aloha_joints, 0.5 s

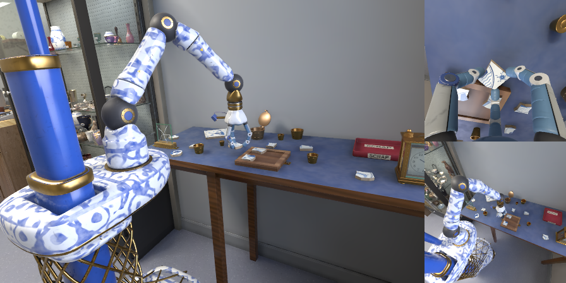R joints 11 33 -25 108 20 43 -35, 444 -222 47, 0 0 -100, 98 -21 0, 45, tips 0 -30 146, 26 15 146, -27 15 146. Torso joints 529. Base. Camera -475 -696 399, 80 52 -31, 52 -85 -8
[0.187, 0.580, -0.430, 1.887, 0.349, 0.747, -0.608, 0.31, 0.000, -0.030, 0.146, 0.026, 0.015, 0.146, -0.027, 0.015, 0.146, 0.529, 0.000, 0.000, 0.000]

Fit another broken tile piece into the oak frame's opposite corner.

[0.157, 0.621, -0.626, 1.839, 0.468, 0.836, -0.039, 0.21, 0.000, -0.027, 0.146, 0.022, 0.014, 0.145, -0.023, 0.013, 0.145, 0.528, 0.000, 0.000, 0.000]
